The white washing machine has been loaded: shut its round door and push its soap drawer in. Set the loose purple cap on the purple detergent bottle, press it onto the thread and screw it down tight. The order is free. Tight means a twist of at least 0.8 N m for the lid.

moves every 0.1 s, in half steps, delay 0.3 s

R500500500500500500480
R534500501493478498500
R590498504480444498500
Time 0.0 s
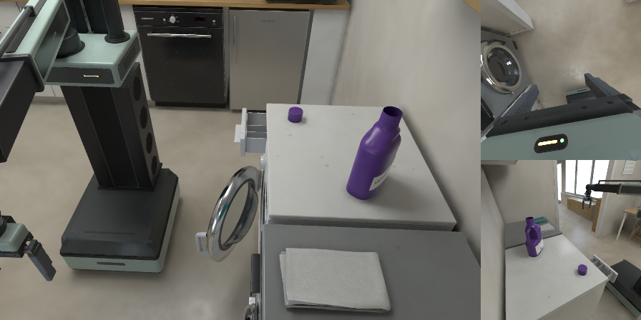C543 R388673342500600500400500504110e382606367

R628494505474438498500
R639492506471460495500
R639488504472476491500
R639484506473482488500
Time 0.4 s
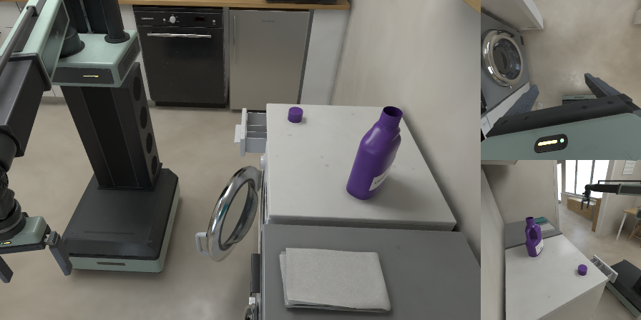C543 R404673343502599489403500475090e395606374

R641480505475482487500
R639476506475482487500
R641474512474482486500
R639472517476482485500
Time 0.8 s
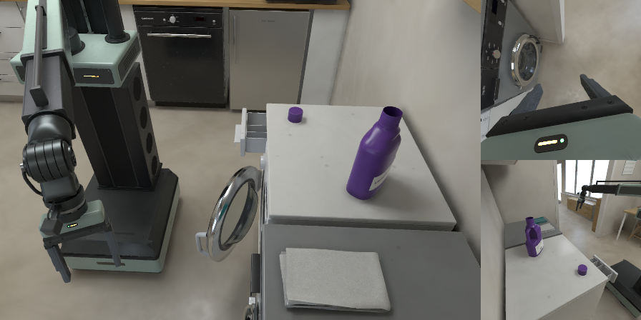C543 R433670344512595472408499460090e414606385

R637470524476482485500
R635468531478482484500
R633468538480484484500
R631466545480484484500
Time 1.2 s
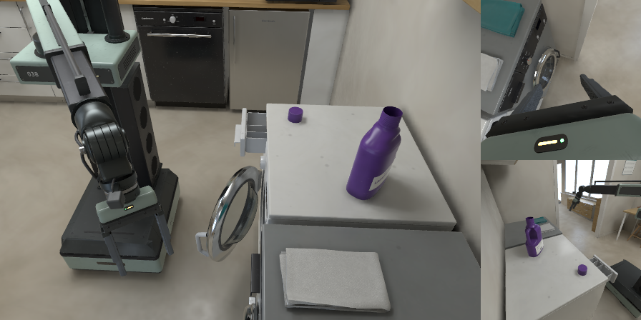C543 R466664348526586457415499447090e432606396

R629466552482482485500
R625466557482482485500
R622466562484482484500
R622466569486482484500
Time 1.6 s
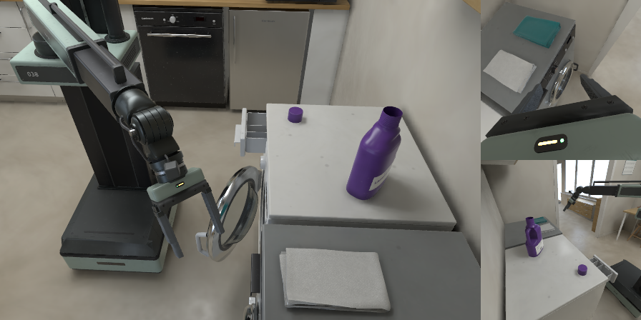C543 R493658358540577450423499437090e447606409

R617468573487482485500
R614468576487482485500
R613468578489484485500
R611468581489484485500
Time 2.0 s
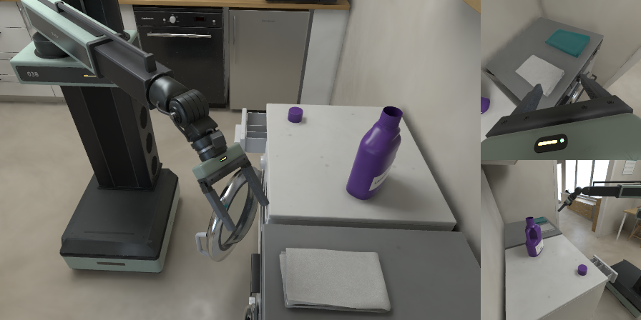C543 R515652371552568449430500429090e461606422

R610468581489482487500
R612470583491482486500
R611472585494482487500
R607474586494484487500
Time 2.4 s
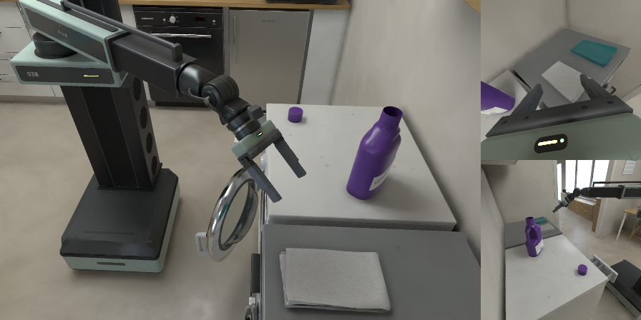C543 R541645389565558451440499420090e475606435

R605476592494484489500
R603480594495484491500
R600486597496482495500
R597492600499482496500
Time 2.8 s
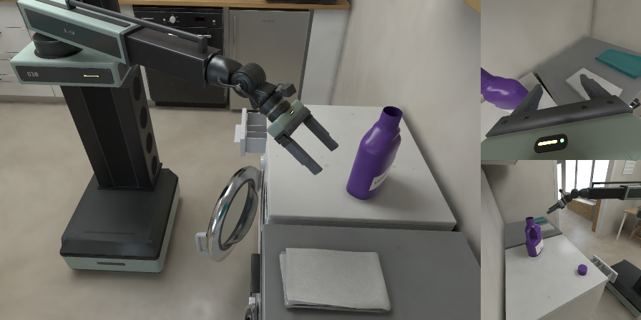C543 R564640408574551456449500414090e490606448

R594496604501484497500
R592498604501484497500
R579498592500486500500
R565498575500488500500
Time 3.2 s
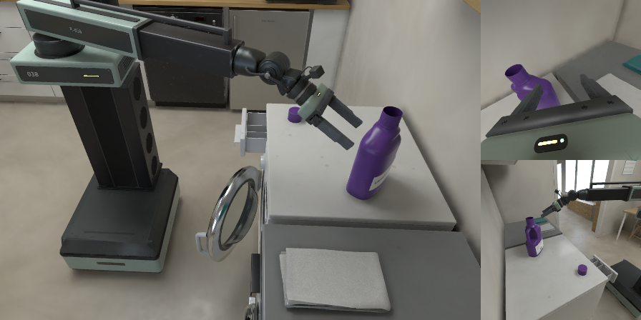C543 R584639429580549465460500409090e505606461

R541498547500492500500
R518498521
hold
hold
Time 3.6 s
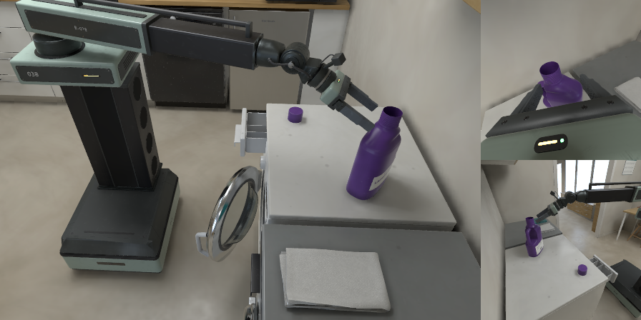C543 R596639443582549470466500406090e517606471

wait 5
R499500498
R499504498
R500508500e499510498
R500508500e500510500
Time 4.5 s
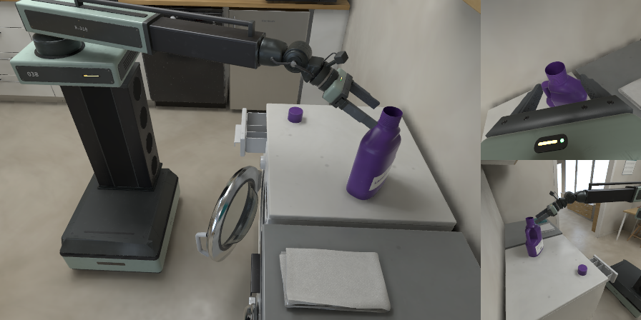C543 R596639443582548470466500406090e517606471

Re500506500
hold
hold
R540500493500500500484
